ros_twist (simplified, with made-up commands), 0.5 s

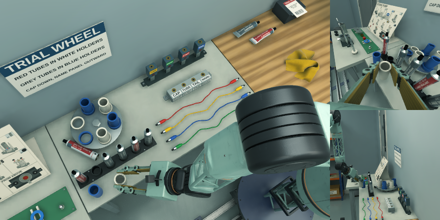R 476 764 1002, 51 59 -63, 76 -65 0, 43. Base. Camera 263 751 2099, 31 -24 -92, -53 -85 4

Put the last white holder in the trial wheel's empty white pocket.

twist: {linear: {x: 0.105, y: -0.011, z: 0.249}, angular: {x: 0.00, y: 0.00, z: -0.31}}
gripper: {position: 0.040}
cmd_vel: {linear: {x: 0.000, y: 0.000}, angular: {z: 0.000}}
